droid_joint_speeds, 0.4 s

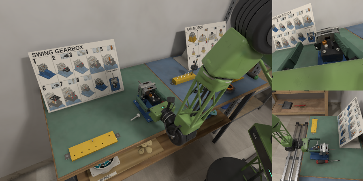R joints -12 42 133 -120 88 -4, 790 -62 115, 66 -75 0, -75 -66 0, 104. Torso joints 562. Base. Camera 794 537 680, 7 -74 -67, -98 -16 8

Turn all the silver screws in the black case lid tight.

[0.00, -0.01, 0.06, 0.00, 0.02, 0.04, 0.00, 0.000, 0.000, 0.000, 0.003]
